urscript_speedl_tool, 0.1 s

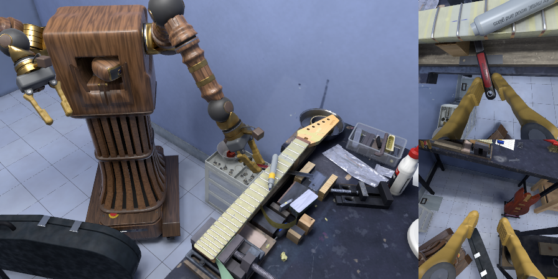R -393 520 678, 50 71 -51, -71 0 -70, 36. L 148 704 675, 54 80 -26, -43 0 -90, 15. Camera 731, 0 67 75, 100 -1 0

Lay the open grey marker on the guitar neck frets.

speedl(in_tool([0.000, 0.000, 0.000, 0.00, 0.00, 0.00]), a=5) # right
rq_move(162) # right
speedl(in_tool([-0.032, 0.110, -0.016, 0.10, -0.16, -0.16]), a=5) # left
rq_move(234) # left
